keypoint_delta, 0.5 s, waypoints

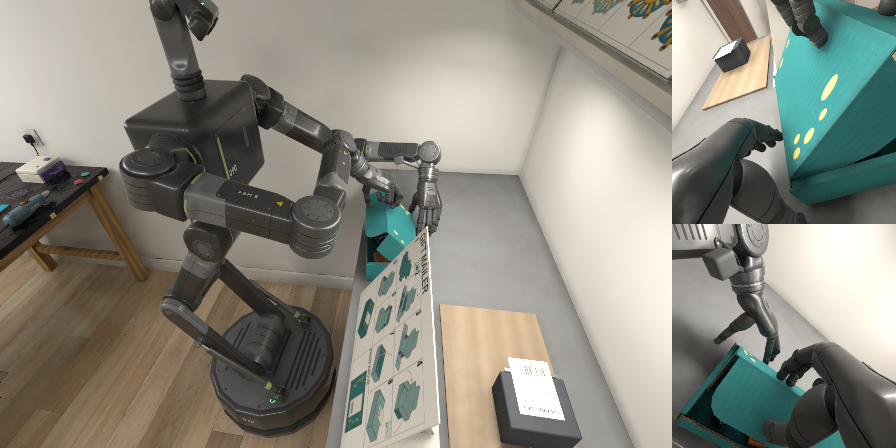R 106 612 824, 7 100 -1, 100 -7 -7, 48, tips 15 14 124, 24 77 125, 7 77 125, -10 40 66, -21 39 59. L 225 732 878, -23 97 -6, -10 4 99, 96, tips 15 12 123, 21 -106 124, 4 -106 125, -13 -107 122, -28 -102 104. Base. Camera 1606, -3 64 77, 100 4 0

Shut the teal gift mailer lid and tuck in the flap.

R489530499559500498516487501t501508499i500496500m500496500r500500495l501501495 L500500500t500500500i500500500m500500500r500500500l500498499 B500500500
